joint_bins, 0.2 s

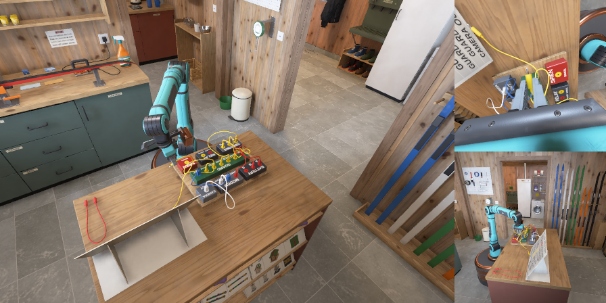R joints 14 -1 93 11 93 -118, 619 -93 182, -4 21 -98, -97 -25 -1, 12. Base. Camera 1442 -65 979, -71 20 -67, 23 97 4

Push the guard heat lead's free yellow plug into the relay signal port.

134 108 150 167 120 168 0 128 128 128
